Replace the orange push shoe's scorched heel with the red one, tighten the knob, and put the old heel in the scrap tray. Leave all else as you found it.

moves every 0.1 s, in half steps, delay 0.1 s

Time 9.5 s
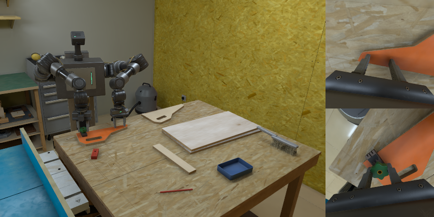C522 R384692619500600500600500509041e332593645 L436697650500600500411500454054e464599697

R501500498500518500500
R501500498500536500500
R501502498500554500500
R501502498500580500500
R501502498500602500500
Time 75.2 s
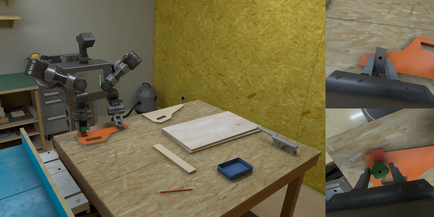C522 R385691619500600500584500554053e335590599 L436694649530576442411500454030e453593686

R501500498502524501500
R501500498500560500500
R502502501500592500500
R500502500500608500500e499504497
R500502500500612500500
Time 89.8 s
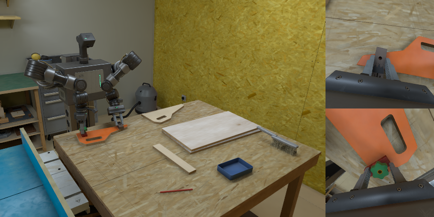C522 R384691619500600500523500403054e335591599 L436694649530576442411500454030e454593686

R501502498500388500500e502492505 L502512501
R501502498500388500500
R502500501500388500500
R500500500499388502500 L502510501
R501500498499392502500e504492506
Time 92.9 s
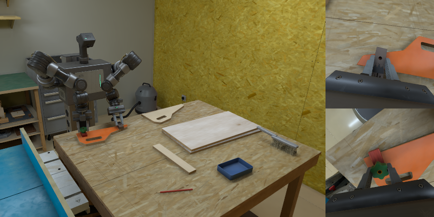C522 R384692619500600500599500516042e337587601 L436694649530576442411500454030e453593686

R503500499501614498500
R503500499501612498500
R503500499501612498500
R503500499499612497500e497504497
R503500499499612497500
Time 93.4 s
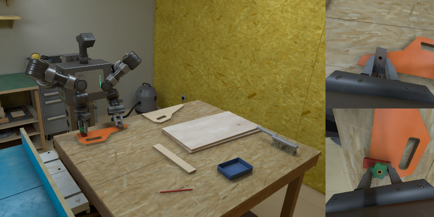C522 R384692619499600500571501429042e335591599 L436694649530576442411500454030e453593686

R503500499499612497500
R503500499499612497500e498504499
R503500499498612499500
R503500499498612499500
R503500499498612499500e499504497
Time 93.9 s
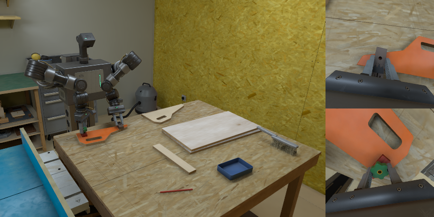C522 R384692619500600500475500403042e335592598 L436694649530576442411500454030e453593686

R502500501498612499500
R502500501498612499500
R502500501500612500500e501502498
R503500499500610500500
R503500499498612499500
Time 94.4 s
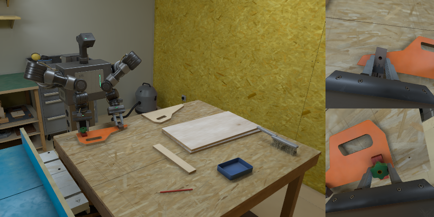C522 R384692619500600501401500484042e334594597 L436694649530576442411500454030e453593686

R502500501500612500500e500502500 L502512501
R502500501500612500500
R502500501500612500500
R503500499500614500500 L502510501
R503500499500612500500e501504498
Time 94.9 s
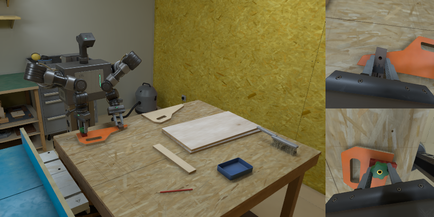C522 R384692619500600500436500577042e334596596 L436694649530576442411500454030e454593686

R503500499500612500500
R502500501500612500500
R502500501500614500500e502502501
R502500501500612500500
R502500501500586500500
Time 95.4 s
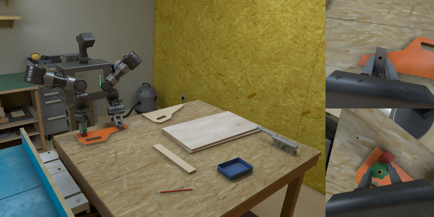C522 R384692619500600500525500597042e334597596 L436694649530576442411500454030e453593686

R503500499500544500500
hold
hold
R503500499500492500512 L500512500
R503500499500482500500
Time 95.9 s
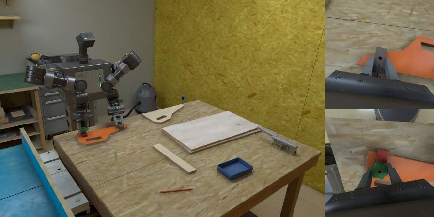C522 R384692619500600500560500580042e334598596 L436694649530576442411500454030e453593686

R503500499500470500500
R502500501500454500500
R500500500500426500500e499494502 L502510501
R501500498500402500500
R501500498499390502500e504488506
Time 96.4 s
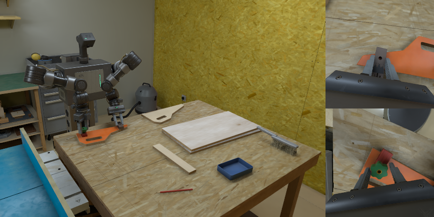C522 R385692619501600500517500599054e334597596 L436694649530576442411500454030e454593686

R500502500499390502500
R502502501500388500500
R501502498500388500500e499494502
R501500498500388500500
R501500498499388502500
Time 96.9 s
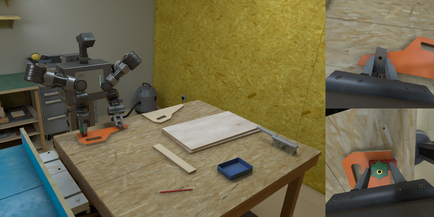C522 R384692619500600500430500572054e334596597 L436694649530576442411500454030e453593686

R503500499500388500500e502492505 L500512500
R503500499500388500500
R500500500500388500500
R500502500500388500500e501496503
R501502498500390500500 L502510501
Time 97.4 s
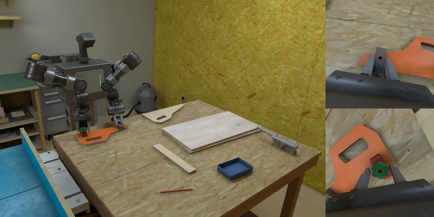C522 R384692619500600500403500476054e334594597 L436694649530576442411500454030e453593686

R501500498500388500500
R503500499500388500500e502490505
R503500499500388500500
R503500499499388502500
R500500500500388500500e502492505
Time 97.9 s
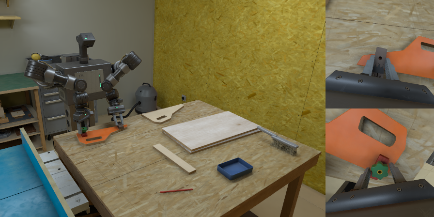C522 R384692619500600500482500402054e335592598 L436694649530576442411500454030e453593686

R500500500500388500500 L500512500
R500502500500388500500
R503502499500388500500e503494503
R501502498500388500500
R501500498500388500500
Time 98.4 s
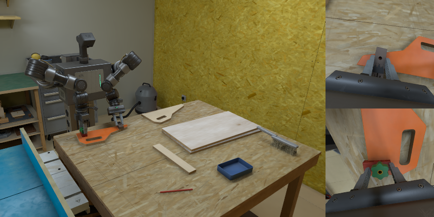C522 R384692619500600500569500428054e336591599 L436694649530576442411500454030e453593686

R501500498500396500500e502490507
R503500499500436500500
R503500499500476500500 L502510501
hold
hold
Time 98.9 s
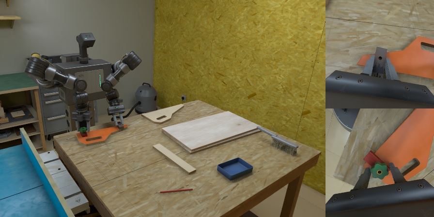C522 R385692619501600500600499490054e336589600 L436694649530576442411500454030e453593686

R500500500499500502460
R500500500499500502460
R502502501500500500460
R503502499500500500460
R503502499500506500490 L500512500
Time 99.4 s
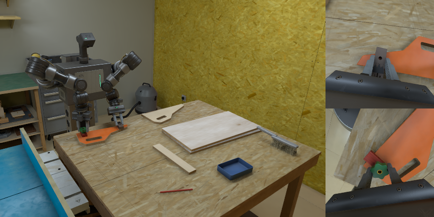C522 R384692619500600500600500490042e336589600 L436694649530576442411500454030e454593686

R503502499501534498490
R503502499500566500490
R503502499500590500500
R503502499501604498500
R503502499501610498500e495506496 L502510501
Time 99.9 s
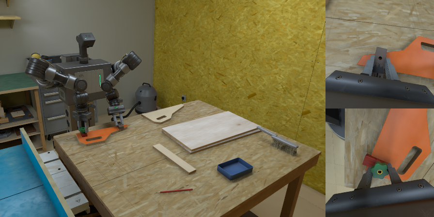C522 R384692619500600500586500450042e336590600 L436694649530576442411500454030e454593686

R503502499501612498500
R503502499501612498500
R503502499501614498500e495506496
R503502499499614497500
R503500499500472500500
